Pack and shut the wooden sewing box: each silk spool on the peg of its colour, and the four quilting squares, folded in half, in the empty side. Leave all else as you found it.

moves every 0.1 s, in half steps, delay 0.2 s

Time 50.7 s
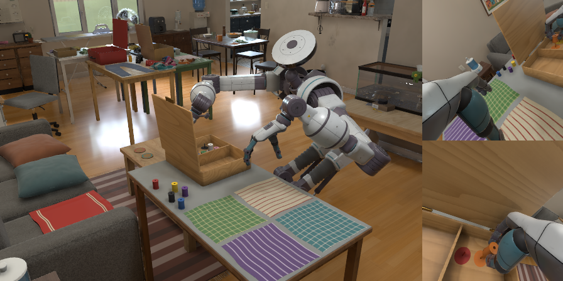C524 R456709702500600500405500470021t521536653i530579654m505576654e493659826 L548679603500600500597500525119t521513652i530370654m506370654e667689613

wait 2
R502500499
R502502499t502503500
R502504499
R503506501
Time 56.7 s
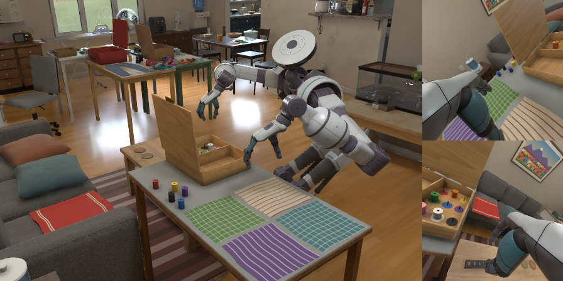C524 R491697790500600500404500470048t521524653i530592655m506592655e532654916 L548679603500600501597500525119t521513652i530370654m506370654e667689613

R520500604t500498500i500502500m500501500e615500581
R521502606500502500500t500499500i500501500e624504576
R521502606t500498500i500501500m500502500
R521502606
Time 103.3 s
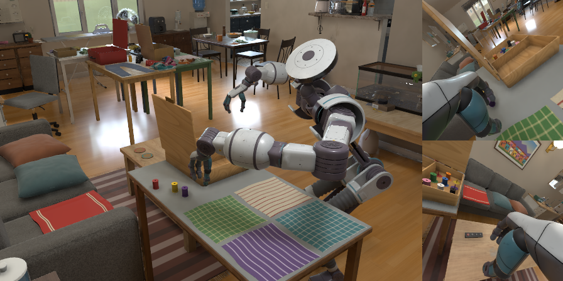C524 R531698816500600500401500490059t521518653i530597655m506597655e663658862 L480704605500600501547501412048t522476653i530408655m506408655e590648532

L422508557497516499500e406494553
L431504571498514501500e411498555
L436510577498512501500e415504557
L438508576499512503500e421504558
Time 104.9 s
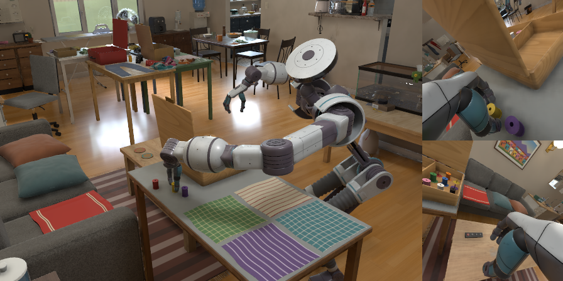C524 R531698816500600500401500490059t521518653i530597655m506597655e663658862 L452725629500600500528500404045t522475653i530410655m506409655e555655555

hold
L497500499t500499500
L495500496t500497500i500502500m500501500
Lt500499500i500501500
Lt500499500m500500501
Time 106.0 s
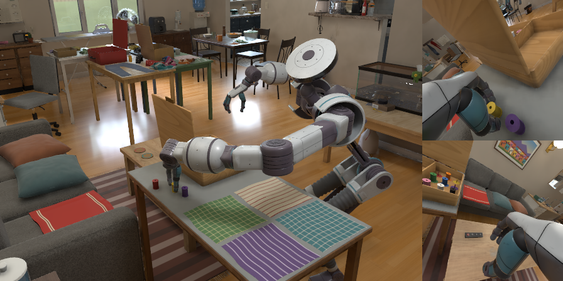C524 R531698816500600500401500490059t521518653i530597655m506597655e663657862 L451725629500600500528500404042t521473653i530411655m506410654e554656555

Lt500496500i500504500m500505500
Lt500497500i500505500m500505500
Lt500497500i500505500m500503500
hold
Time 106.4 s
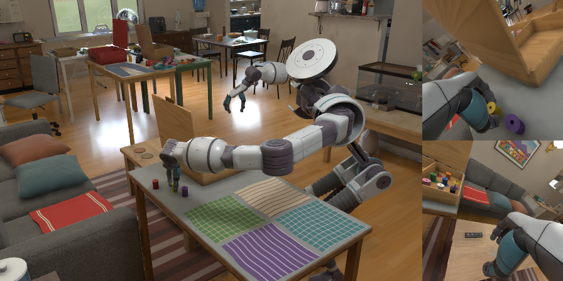C524 R531698816500600500401500490059t521518653i530597655m506597655e663657862 L451725629500600500528500404027t521466653i530418655m506419654e554656555

Lt500499500
Lt500498499i500502499
Lt500497499i500504499m500502500
Li500503499
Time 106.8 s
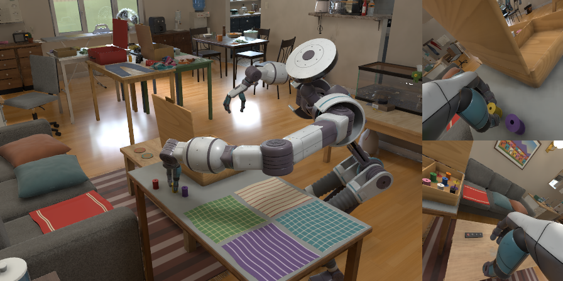C524 R531698816500600500401500490059t521518653i530597655m506597655e663657862 L451725629500600500528500404023t521464653i530421655m506422654e554656555

hold
Lt501497500
hold
hold
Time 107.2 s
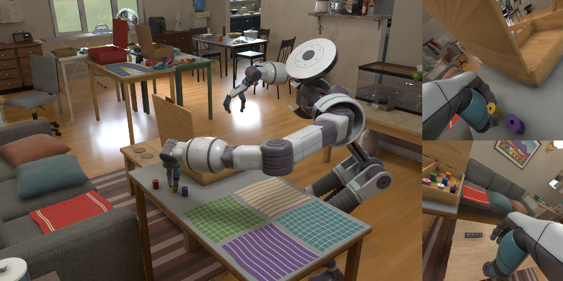C524 R531698816500600500401500490059t521518653i530597655m506597655e663657862 L451725629500600500528500404021t521464653i530422655m506424654e554656555

L500494500
L500484500
L500468500
L500454500
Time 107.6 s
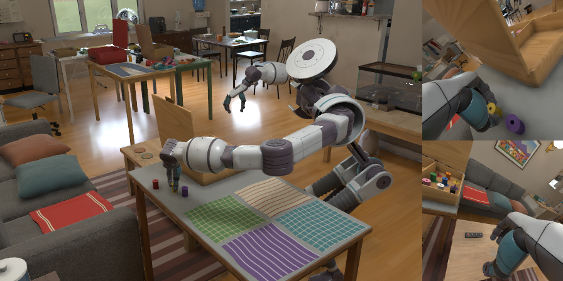C524 R531698816500600500401500490059t521518653i530597655m506597655e663657862 L451725629500600500528500404021t521464653i530421655m506424654e554656555

L500438500e500470500
L502432499t501498500e502466499
L510430489499498498500i500502500e514462492
L522436475499496498500
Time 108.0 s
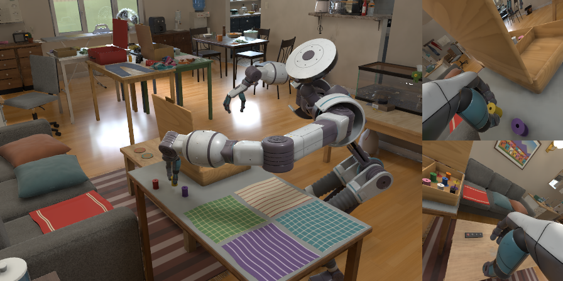C524 R531698816500600500401500490059t521518653i530597655m506597655e663658862 L451715629500600500528500404021t521464653i530421655m506424654e555652555

L539452452500492500500
L557480431500486500500t500499499
L563490421500484500500e583496437
L565490422500484500500e590492440
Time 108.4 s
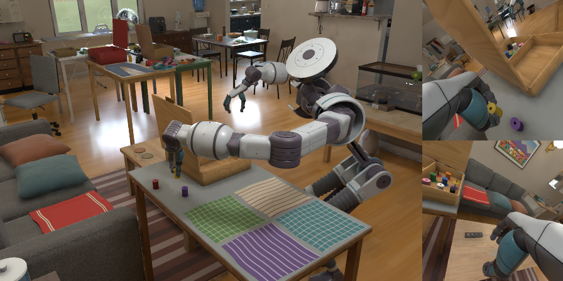C524 R531699816500600500400500490059t521518653i530597655m506597655e663657862 L457704622500600500531500405021t522464654i530421655m506424654e560646551

L574490433502484499500
L579488444502482499500t500497500
L581494464499478498500t500496500i500503499
L576492487500474500500
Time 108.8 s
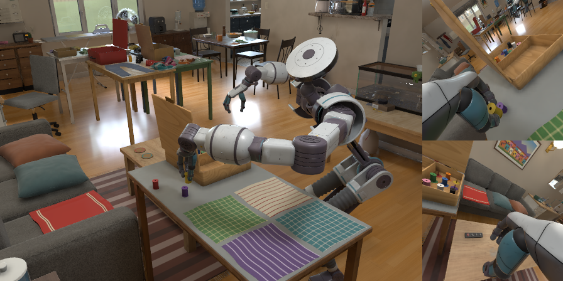C524 R531698816500600500401500490059t521518653i530597655m506597655e663656862 L471701608499600500542500409022t521464653i530421655m506424654e578646538

Re500502500 L575494514500470500500t501496499m500501500e577494469
L574496531502468499500t501497500e570496477
L575496544502468499500e559496482
L574498551502468499500t501498500i500502500e549500485
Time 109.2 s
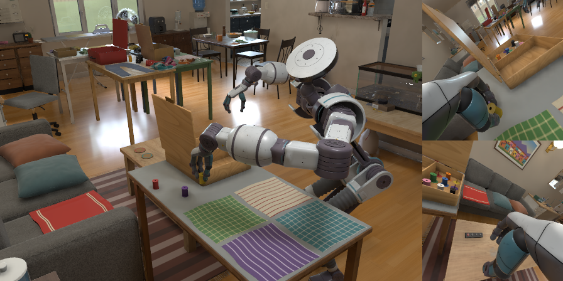C524 R531698816500600500401500490059t521518653i530597655m506597655e663657862 L487700606499600500559500419020t521463653i530422655m506424654e596646530

L573498557500466500500t501498499m500499500e539496491
L570498559500466500500
L560498562502468499500t500499499
L549496567502468499500
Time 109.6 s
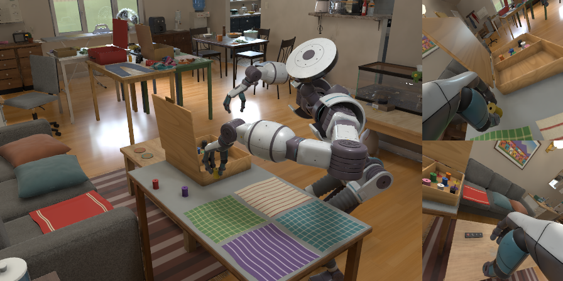C524 R531698816500600500401500490059t521518653i530597655m506597655e663657862 L502700617500600500576500435021t522464653i530421655m506424654e607645527

L531498572502466499500
L517498576500466500500
L499500582500466500500e418464530
L484500586501468502500e396458548
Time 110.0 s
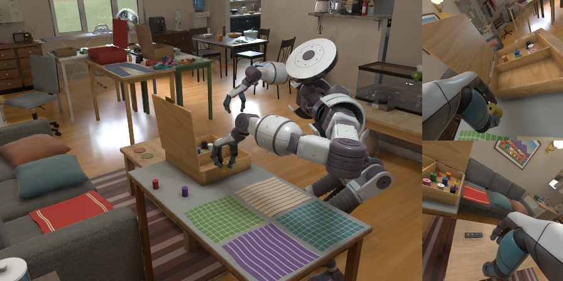C524 R531698816500600500400500490059t521518653i530597655m506597655e663657862 L511699631500600500589500455021t521464653i530422655m506424654e606644527

L471498592501468502500e381458559
L464500593500466500500e372462571
L462500592500466500500e372464583
L460500593501466502500e377468591
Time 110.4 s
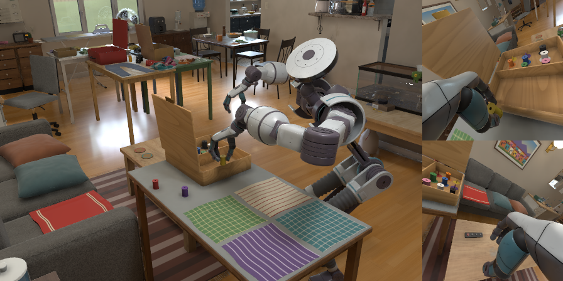C524 R531698816500600500400500490059t521518653i530597655m506597655e663657862 L507699648500600500597500476021t521464653i530422655m506424654e586637535

L460498593501468502500e384470599
L459500592500468500500e390476605
L454500588500468500500e400476610
L449500583501466502500e410482611
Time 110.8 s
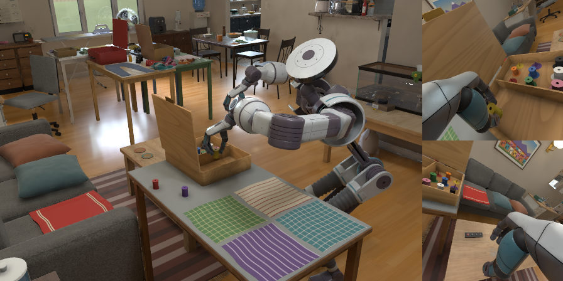C524 R531698816500600500400500490059t521518653i530597655m506597655e663657862 L499699666500600500600500500021t521464653i530422655m506423654e561630553

L442498579501466502500e421484610
L437498574501468502500e430490609
L431498568500468500500e438494607
L427502564498468501500e444498605
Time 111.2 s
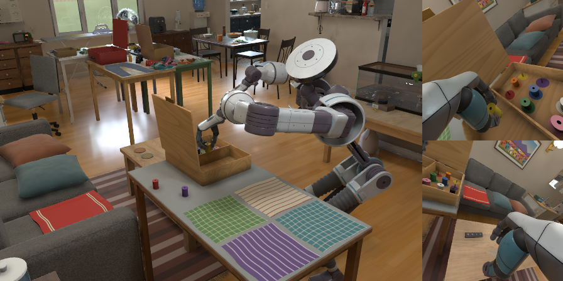C524 R531698816500600500400500490059t521518653i530597655m506597655e663657862 L486699685501600501597499526021t521464653i530422655m506423654e539625581

L422498560499466503500e450502604
L421502558499466503500e456504603
L418500558501468502500
L418500558501468502500
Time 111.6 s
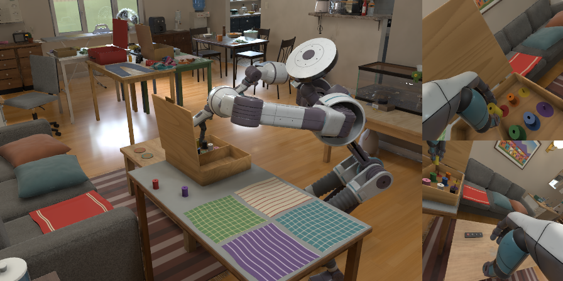C524 R531698816500600500400500490059t521518653i530597655m506597655e663657862 L473699696501600500589499546021t521464653i530422655m506423654e531625597

L420502557500468500500
L423506555498468501500e475516610
L441522542499476503500e480518588
L462538527499486503500
